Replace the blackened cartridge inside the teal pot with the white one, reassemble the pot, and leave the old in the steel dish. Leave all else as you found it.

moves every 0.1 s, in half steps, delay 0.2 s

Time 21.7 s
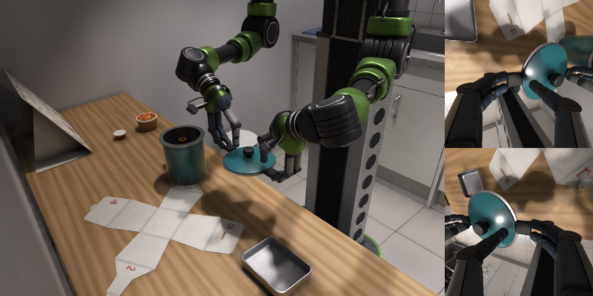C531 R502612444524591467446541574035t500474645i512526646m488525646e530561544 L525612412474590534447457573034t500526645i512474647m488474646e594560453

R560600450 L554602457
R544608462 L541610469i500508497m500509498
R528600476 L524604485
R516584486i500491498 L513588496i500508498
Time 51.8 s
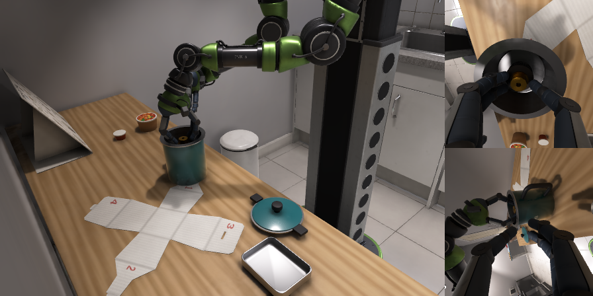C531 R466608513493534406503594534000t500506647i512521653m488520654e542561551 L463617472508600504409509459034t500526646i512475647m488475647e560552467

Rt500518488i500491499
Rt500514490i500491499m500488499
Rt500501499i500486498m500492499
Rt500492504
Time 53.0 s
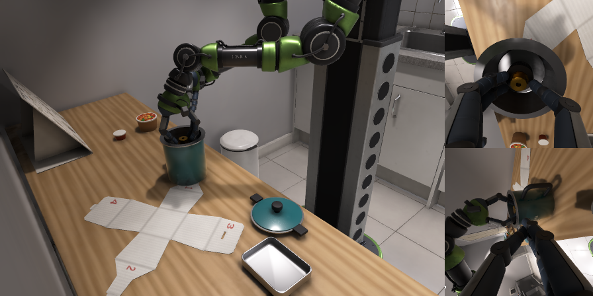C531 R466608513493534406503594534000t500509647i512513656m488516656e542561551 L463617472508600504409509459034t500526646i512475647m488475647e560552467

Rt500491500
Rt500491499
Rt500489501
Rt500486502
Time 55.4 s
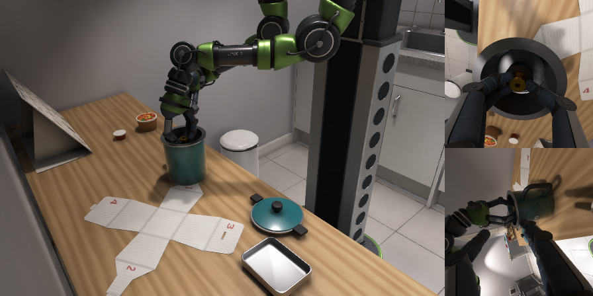C531 R466608513493534406503594534054t500442646i512510655m488516656e542561551 L463618472505599509447510416018t500518644i512483646m488483646e555549469

L506502501498358500500
L506502501498358498500
R502498500 L506502501500358498500
L506502501500358498500
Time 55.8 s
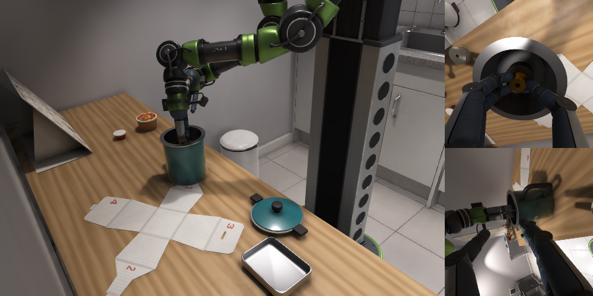C531 R466608513493534406503594534054t500442646i512510655m488516656e542561551 L463618472496599509529510405018t500518644i512483646m488483646e544542471

L506504501500358498500
L506502501500358498500
L506502501502358498500
L504502501502358498500
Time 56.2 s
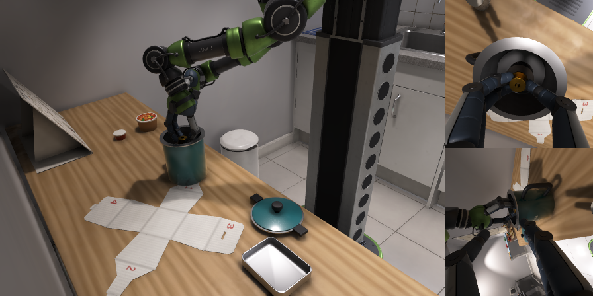C531 R466608513493534406503594534054t500442646i512510655m488516656e542561551 L464618472490599503591510460018t500518644i512483646m488483646e535535469

L504502501502358498500
L504502501502358500500
L504502501502358500500
L504502501504358501500
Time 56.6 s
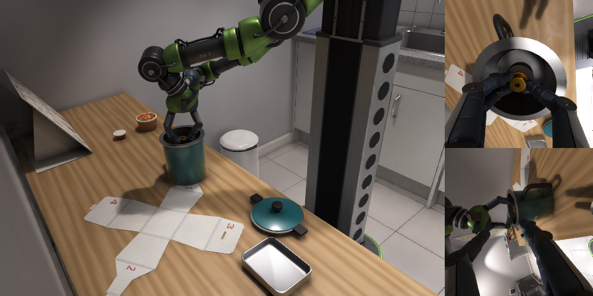C531 R466608513493534406503594534054t500442646i512510655m488516656e542561551 L463617472491599495590510543018t500518644i512482646m488483646e536536465

L504502501504358501500
L504502499502358500500
L504502499502356500500
L502502498502356502500
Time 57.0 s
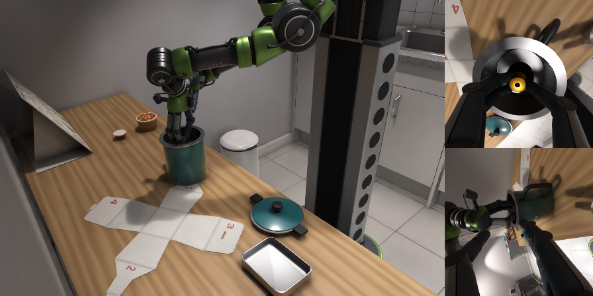C531 R466608513493534406503594534054t500442646i512510655m488516656e542561551 L463617472498599490526511596018t500518644i512482646m488483646e545543462

L502502498502358502500
L502502498502358502500t500489497
L502498500502366502500
L502492500501406504500
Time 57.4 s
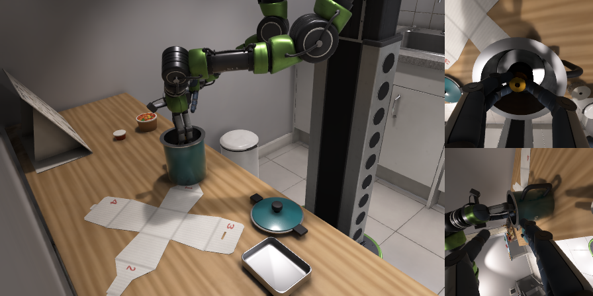C531 R466608513493534406503594534054t500442646i512510655m488516656e542561551 L463617472507599491444511582018t500518644i512483646m488483646e555550462

L504486501499452504500
L502478498
L504476501
L502482500
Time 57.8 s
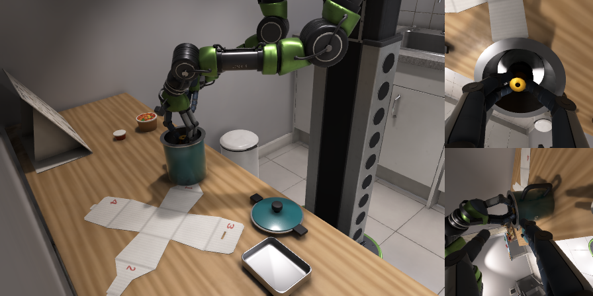C531 R466608513493534406503594534054t500442646i512510655m488516656e542561551 L463616472508600495415510552019t500518645i512483646m488483646e560552464

hold
hold
hold
L502484498
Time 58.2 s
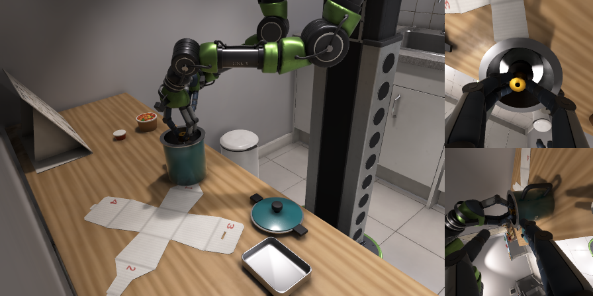C531 R466608513493534406503594534054t500442646i512510655m488516656e542561551 L463614472508600495415510552019t500518645i512482646m488483646e560552464

R502498498 L504468499
R501496492506498499500 L505442497500494500500
R501494482516494500500 L511424493500488500500
R499490464535490499500 L525410477500480500500
R496484445549488499500 L546408460500476500500
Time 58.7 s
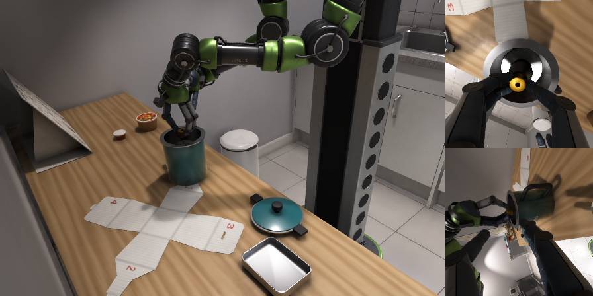C531 R466607512494536407503593536054t500442646i512510655m488516656e542561551 L463607472508600495414510551019t500518645i512482646m488483646e561553464

R493480432561486500500 L567424437500474500500
R494478424566486501500 L583444423500472500500
R493478422568484503500 L592464416500472498500
R493478420570484506500 L595474414500472498500
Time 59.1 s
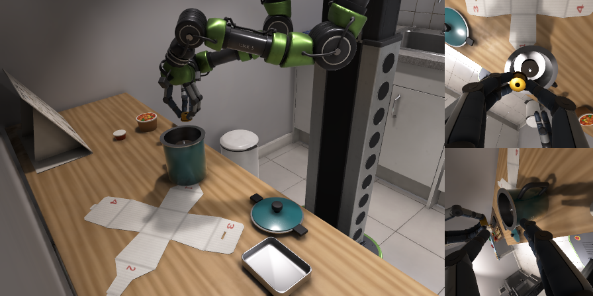C531 R465606503502562422499578562054t500442646i512510655m488516656e547560552 L471593464508600496408509538019t500518645i512482646m488483646e569556461

R491480420570484508500 L595478414500474498500
R491480420569484510500 L593478412500474498500
R491480422567484509500 L593478412500472500500
R492484426563486511500 L595478412500472500500
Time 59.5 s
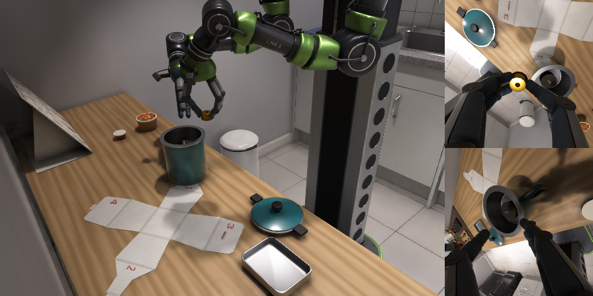C531 R463604490506589456490545589054t500442646i512510655m488516656e540561554 L488588449509600498403509522019t500518645i512482646m488483646e582559459

R494494439555488512500 L595478412498472500500
R498508455543490510500 L595478412498474498500
R501520476531492506500 L595478414498472498500
R501524490520494505500 L595478414500472498500
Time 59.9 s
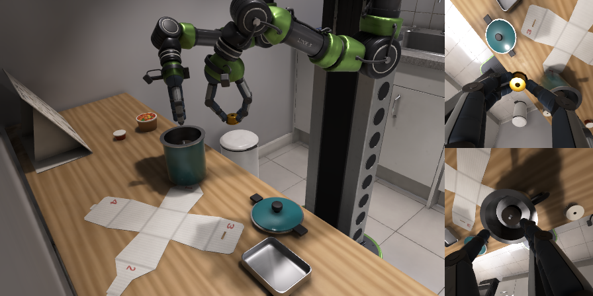C531 R461602478502600492480508598054t500442646i512510655m488516656e527560546 L504584433509600500401509505019t500518645i512482646m488483646e593561460

R502518500 L595478414500472500500
R502508502 L595476414498474500500
L595478414498474498500
L595478414498472498500
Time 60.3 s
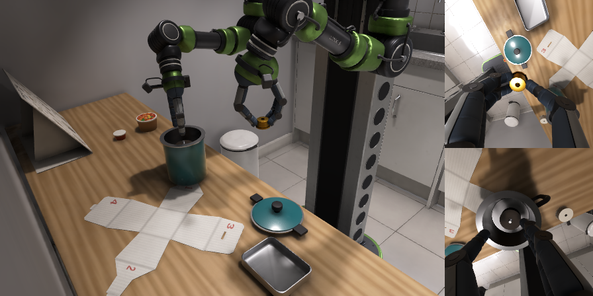C531 R461606476499600504476496597054t500442646i512510655m488516656e525560544 L521580418509600502401509488019t500518645i512482646m488483646e599561462

L593478412498472498500
R500498500500502500500 L593478412498472498500
L593478412498474498500
R502498500500500500500 L593478414500474500500
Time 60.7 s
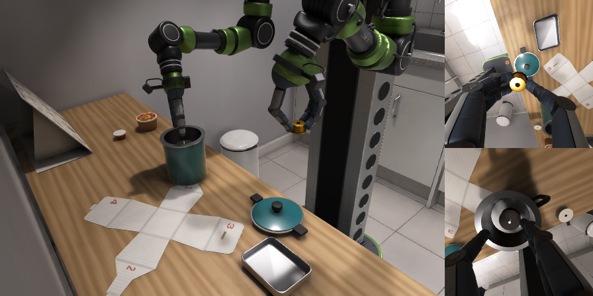C531 R461606476499600504476496597054t500442646i512510655m488516656e525560544 L537576403509600503405509471019t500518645i512482646m488483646e599561462

L591478416500474500500
L583478423498476498500
R502500502 L565484440498480498500
L544488458498486498500
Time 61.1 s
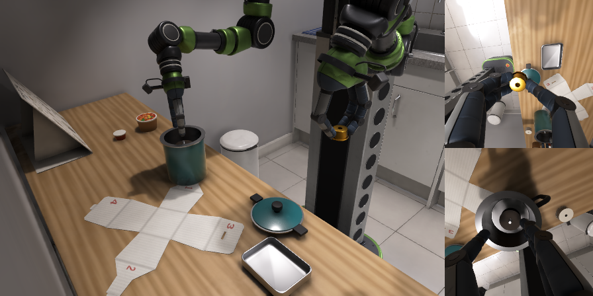C531 R461606476499600504477496597054t500442646i512510655m488516656e525560544 L553573387508600505411509456018t500518645i512482646m488483646e597561457

L523494479
hold
hold
L502498502
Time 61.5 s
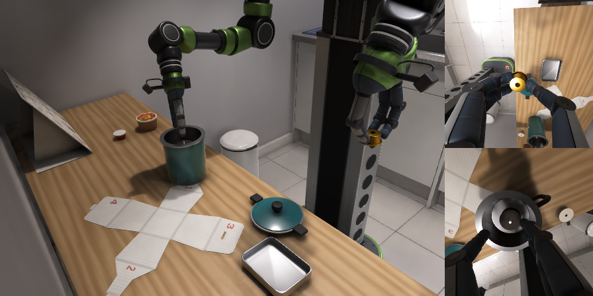C531 R462606476499600504477496597054t500442646i512510655m488516656e525560544 L561571380508600505414510449018t500518645i512482646m488483646e597561454

hold
L502498502
hold
R500498502 L499498504
hold
R499498504 L499498504
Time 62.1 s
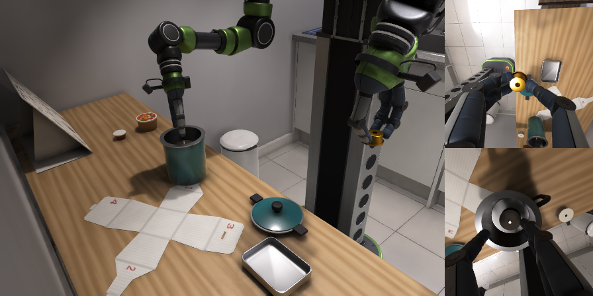C531 R461606476499600504477496597054t500442646i512510655m488516656e525560544 L561571380508600505414510449018t500518645i512482646m488483646e597561454

hold
hold
hold
R502514502
R499530504
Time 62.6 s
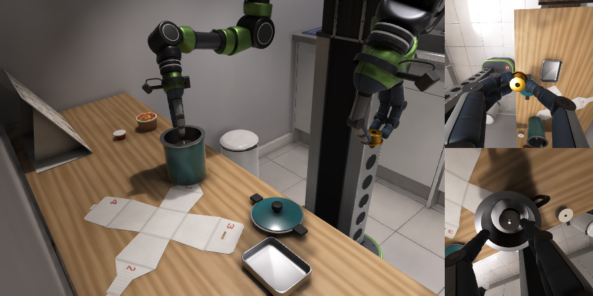C531 R461606476499600504477496597054t500442646i512510655m488516656e525560544 L561571380508600505414510449018t500518645i512482646m488483646e597561454

R499550504
R499560504
R502560502
R502552500500500502500
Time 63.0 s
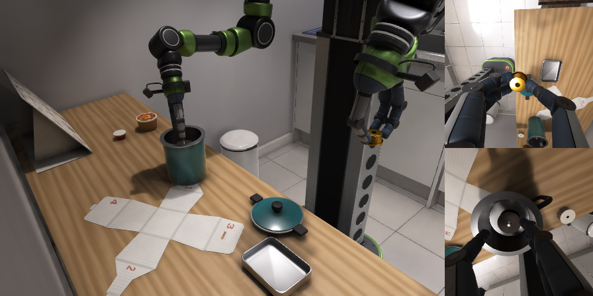C531 R461612477499600504477496597054t500442646i512510655m488516656e525560544 L561571380508600505414510449018t500518645i512482646m488483646e597561454

R502538498
R505528497
R502516498
hold
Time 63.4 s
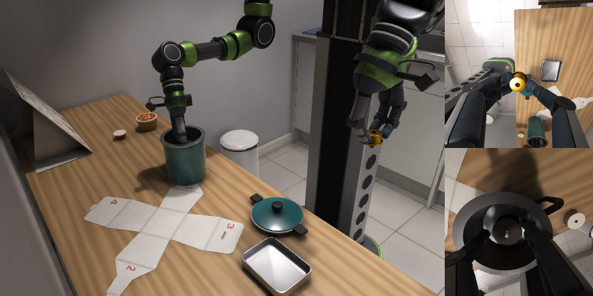C531 R461621476499600504477496597054t500442646i512510655m488516656e526560544 L561571380508600505414510449018t500518645i512482646m488483646e597561454

hold
hold
hold
Rt500506500
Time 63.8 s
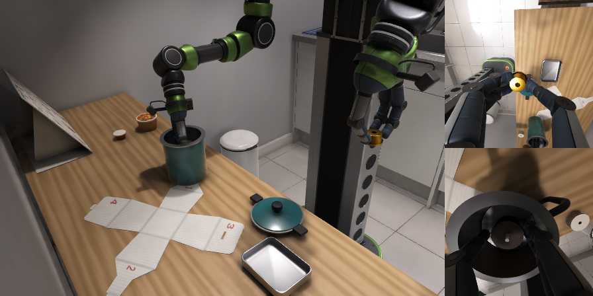C531 R461622476499600504477496597054t500442646i512510655m488516656e526560544 L561571380508600505414510449018t500518645i512482646m488483646e597561454

Rt500508501
Rt500508501
Rt500508501
Rt500508500
Rt500508500
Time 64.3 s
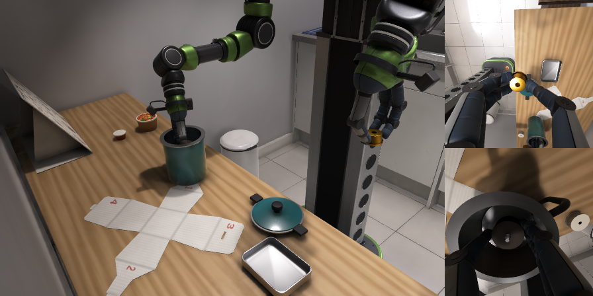C531 R461622476499600504477496597047t500449647i512511656m488516656e526560544 L561571380508600505414510449018t500518645i512482646m488483646e597561454

Ri500496499
Rt500505500i500495499
Ri500494499m500498500
hold
Lt500490497i500510497
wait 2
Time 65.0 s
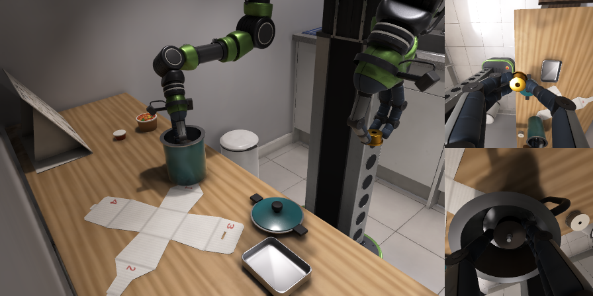C531 R461622476499600504477496597046t500451646i512512656m488516657e526560544 L561571380508600505414510449019t500518645i512483646m488483646e597561454

R502484502
R502470502
R502450502
R502440502
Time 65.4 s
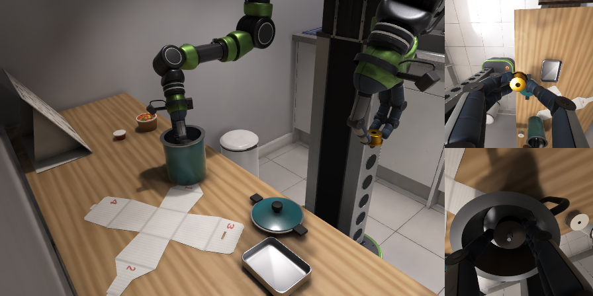C531 R461620476499600504477496597046t500452646i512512656m488516657e526560544 L561571380508600505414510449019t500519645i512483646m488483646e597561454

R502432502
R502430500
R505420497
R510410487500498500500
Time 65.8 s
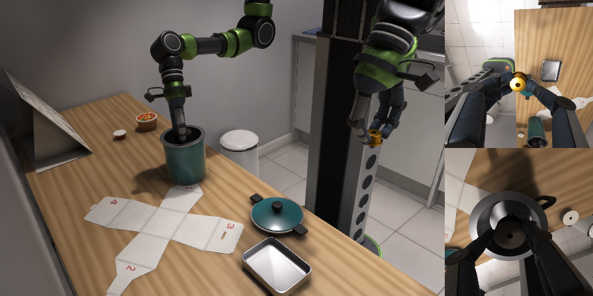C531 R461609476498600504477496597046t500452646i512513656m488516657e526560544 L561571380508600505414510449019t500519645i512483646m488483646e597561454

R521408463500496500500
R537414437500494498500
R553436412500494498500
R563458396500494498500
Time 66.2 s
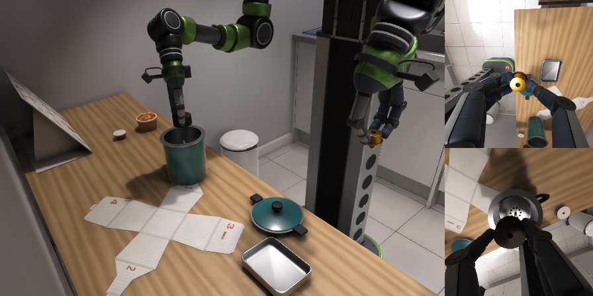C531 R464594470498600504475496597046t500452646i512513656m488516657e523559541 L561571380508600505414510449019t500519645i512483646m488483646e597561454

R568476386500494500500
R569482384500494500500
R569482384498494500500
R568482386498494500500
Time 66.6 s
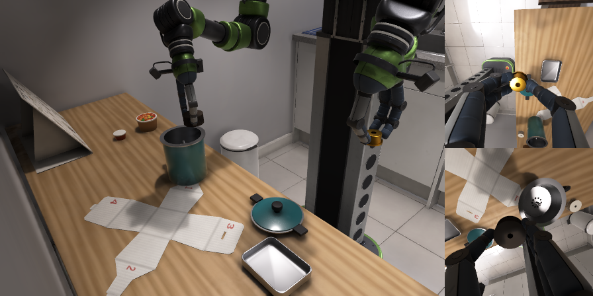C531 R476588451498600505471495596046t500452646i512513656m488516657e520557531 L561571380508600505414510449019t500519645i512483646m488483646e597561454

R568482386498494500500
R568482386498494500500
R569482384498494500500
R568482386498494500500
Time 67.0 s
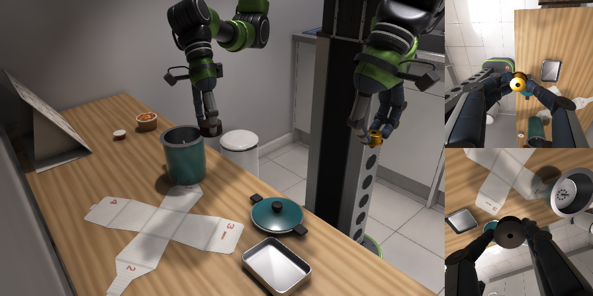C531 R488585430498600505468495595046t500452646i512513656m488516657e519553518 L561571380508600505414510449019t500519645i512483646m488483646e597561454

R568482386498494500500
R568482386498494500500
R566482386498494500500
R566482388498494500500
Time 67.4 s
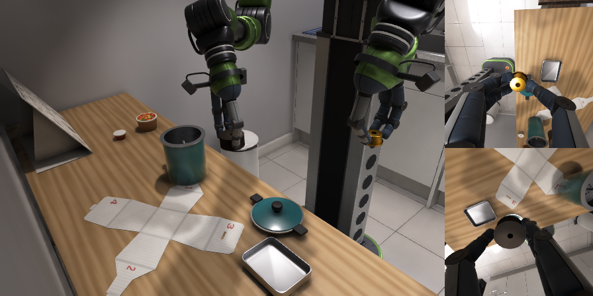C531 R500582409498600505464495593046t500452646i512513656m488516657e520546503 L561571380508600505414510449019t500519645i512483646m488483646e597561454

R566482390498494500500
R563482398498494500500
R550484420
R532488448498496500500
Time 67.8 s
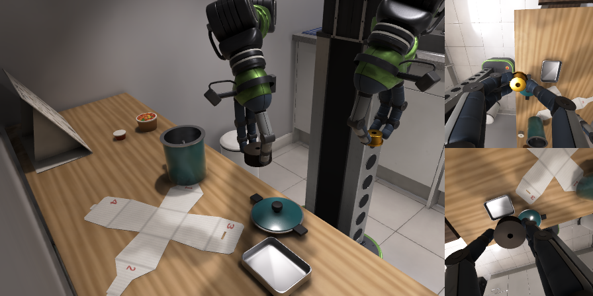C531 R511580389498600505461495592046t500452646i512513656m488516657e523533487 L561571380508600505414510449019t500519645i512483646m488483646e597561454

R515494476
hold
R502496502
hold
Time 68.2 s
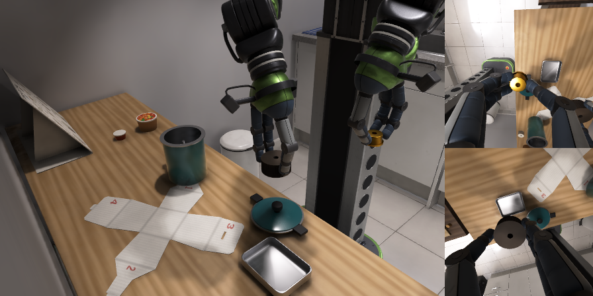C531 R515579381498600505459495591046t500452646i512513656m488516657e524526480 L561571380508600505414510449019t500519645i512483646m488483646e597561454

hold
hold
hold
R499500504 L501500504
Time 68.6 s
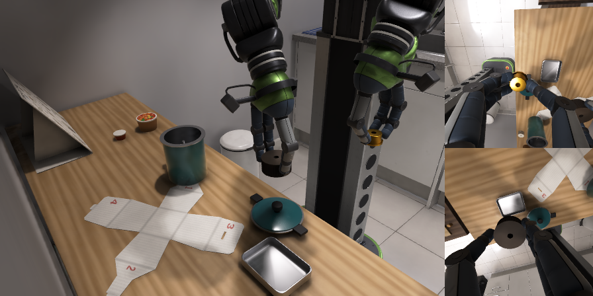C531 R515578381498600504459495591046t500452646i512513656m488516657e524527481 L561571380508600505414510449019t500519645i512483646m488483646e597561454

R499508504e498506498 L499508504e498510498
R499520504e498518498 L499520504e498522498
R501534504e498534498 L499532504e499536496
R502544502e498542498 L502544502e498546498
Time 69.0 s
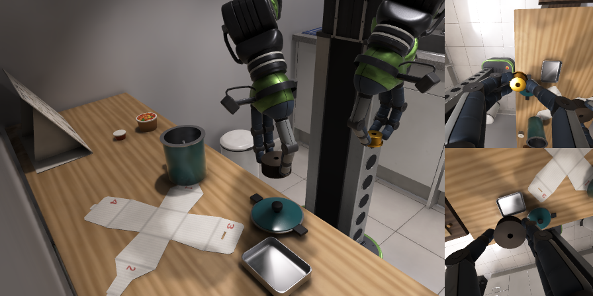C531 R515580381498600504459495591046t500452646i512513656m488516657e524528481 L561573380508600505414510449019t500519645i512483646m488483646e597562454

R502556502e498548498 L502556502e500550500
R502558502e498548498 L502560502e502552502
R501554504e498548498 L499554504e500552500
R501548504e498548498 L499550504e500550498
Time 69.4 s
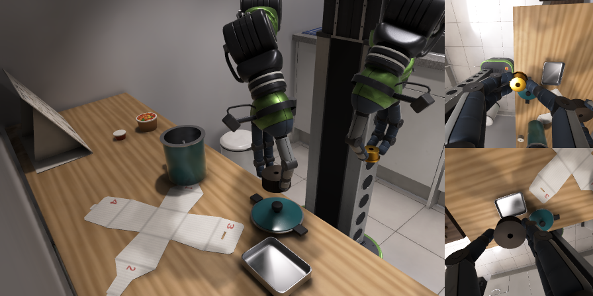C531 R515590381498600504459495591046t500452646i512513656m488516657e524536481 L561582380508600505414510449019t500519645i512483646m488483646e597571455

R499548504e498548498 L499548504e498550498
R499548504e498548498 L501548504e500550498
R499550504e498548498 L502550502e500550498
R501548504e498548498 L502548502e498550498
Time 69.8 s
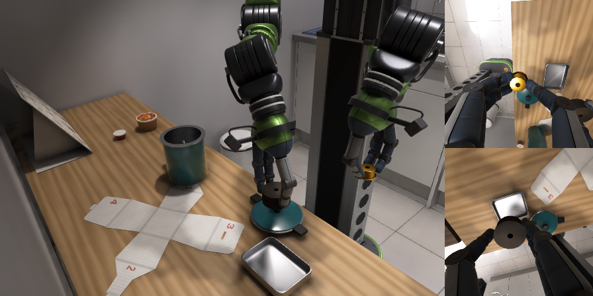C531 R515599381498600504459495591046t500452646i512513656m488516657e524545481 L561591380508600505414510449019t500519645i512483646m488483646e597580455

R501548504e498548498 L502548502e498550498
R502548502e498546498 L499548504e498550498
R502546502e498546498 L499546504e499550496
R500548502e498546498 L499548504e498550498
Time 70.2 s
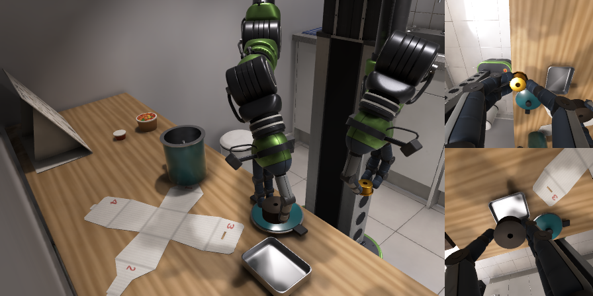C531 R515608381498600504459495591046t500452646i512513656m488516657e524554481 L561601380508600505414510449019t500519645i512483646m488483646e597589455

R499546504e498548498 L502546502e499550496
R499548504e498548498 L502548502e498550498
R501546504e498548498 L502546502e499550496
R501546504e498548498 L499546504e499550496
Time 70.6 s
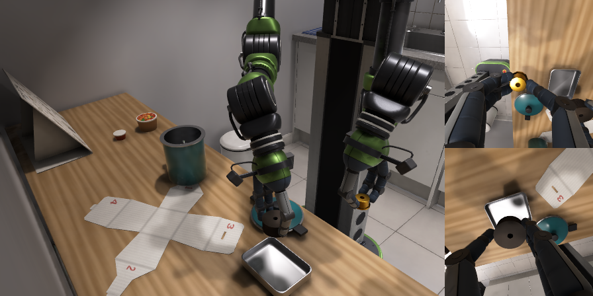C531 R515617381498600504459495591046t500452646i512513656m488516657e524563481 L561609380508600505414510449019t500519645i512483646m488483646e597598455

R502546502e498548498 L499546504e499550496
R500542502e498548498 L500542502e497550494
R500534502e498544498 L502534502e497548490
R499520504e498530498 L502520502e497532492
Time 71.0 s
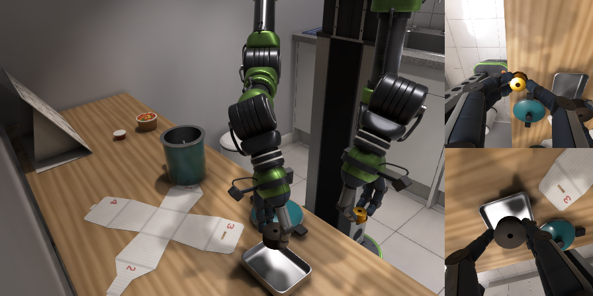C531 R515626381498600504459495591046t500452646i512513656m488516657e524572481 L561618380508600505414510449019t500519645i512483646m488483646e597607455

hold
hold
hold
hold
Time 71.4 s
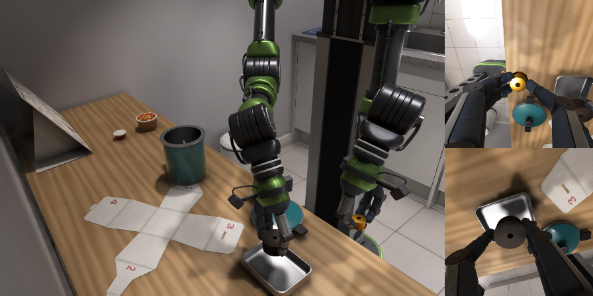C531 R515628381498600504459495591046t500452646i512513656m488516657e524577481 L561621380508600505414510449019t500519645i512483646m488483646e597611454

hold
L500500502
R502504500
R502518498
R503536496
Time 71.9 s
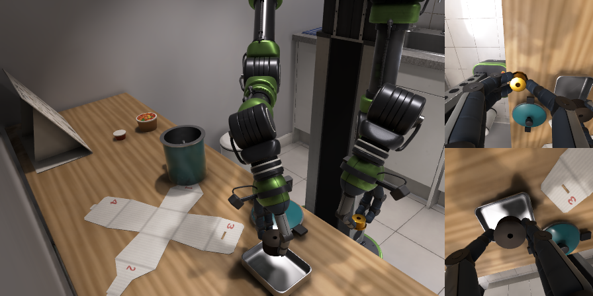C531 R515629381498600504459495591046t500452646i512513656m488516657e524576480 L561621380508600505414510449019t500519645i512483646m488483646e597611454

R503556496
R502562498
R502554500
R500536502
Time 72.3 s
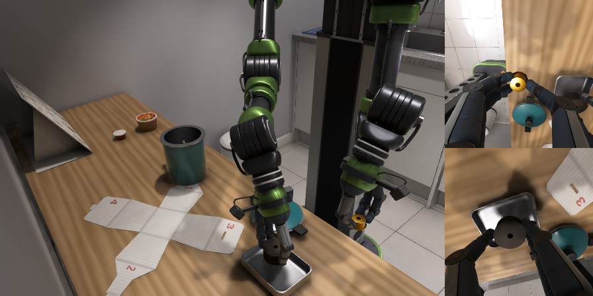C531 R516637380498600505459495591046t500452646i512513656m488516657e524575479 L561621380508600505414510449019t500519645i512483646m488483646e597611454

hold
hold
hold
R501498504
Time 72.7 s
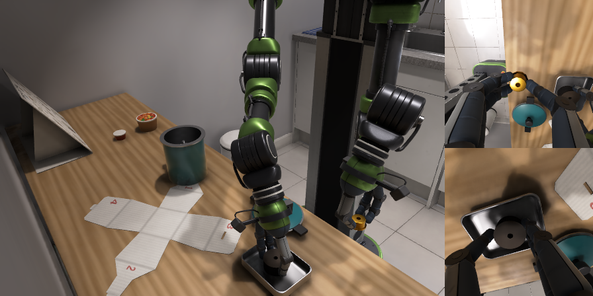C531 R516642380498600504459495591046t500452646i512513656m488516657e524574479 L561621380508600505414510449019t500519645i512483646m488483646e597611454

hold
Rt500494500i500499500m500499500
Rt500492499i500499500m500499500
Rt500492499i500499500m500499500
Rt500494500i500501500m500501500
Rt500498501i500501500m500501500
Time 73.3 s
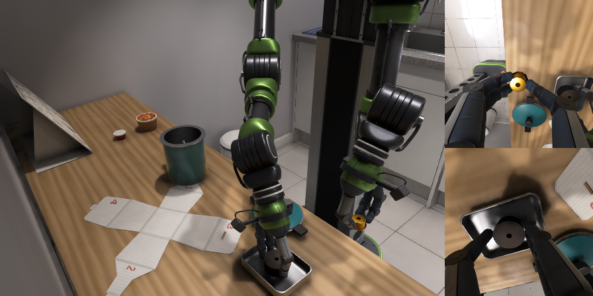C531 R516642380498600504459496591052t500445646i512512656m488516657e524574479 L561621380508600505414510449019t500519645i512483646m488483646e597611454

hold
Rt500499500
Rt500498499
hold
Rt500498499
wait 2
R500484502
R499466504
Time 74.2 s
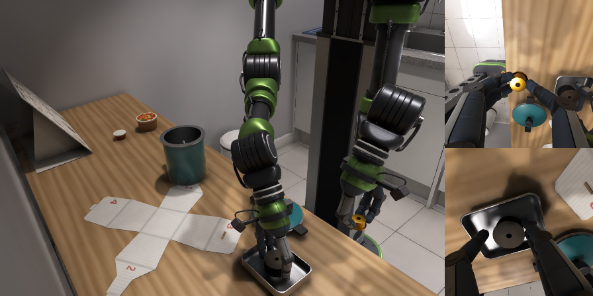C531 R516642380498600504459495591058t500440645i512513656m488517657e524574479 L561621380508600505414510449019t500519645i512483646m488483646e597611454

R496440512500504500500
R492420525500506500500
R482420554498510500500
R472432583498512500500i500499500
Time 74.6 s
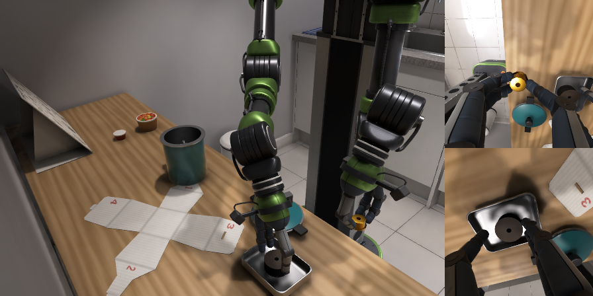C531 R515634381498600504461496592058t500440645i512513656m488517657e524577481 L561621380508600505414510449019t500519645i512483646m488483646e597611454

R461446606498512500500
R455450617500514500500
R455454621500514500500
R455456621500514500500
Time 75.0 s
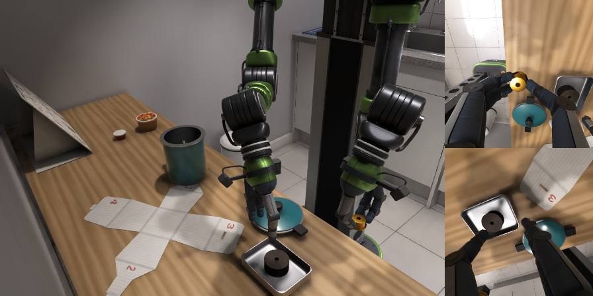C531 R509623397499600502467498595058t500440645i512512656m488517657e523590494 L561621380508600505414510449019t500519645i512483646m488483646e597611454

R457458621498512500500
R457458621498512500500
R455458623498514500500
R455456623496514501500
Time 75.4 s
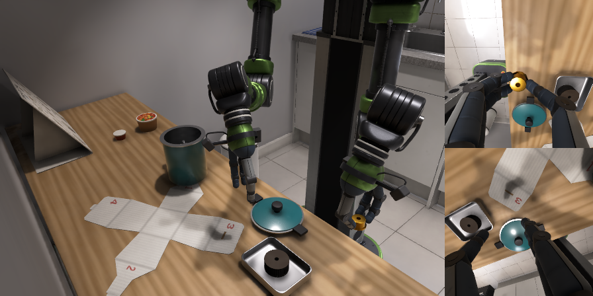C531 R501615418499600500475499597057t500440645i512512656m488517657e521599508 L561621380508600505414510449019t500519645i512483646m488483646e597611454

R455456623496514501500
R457456621494512503500
R457456621494512503500
R457456621494512503500
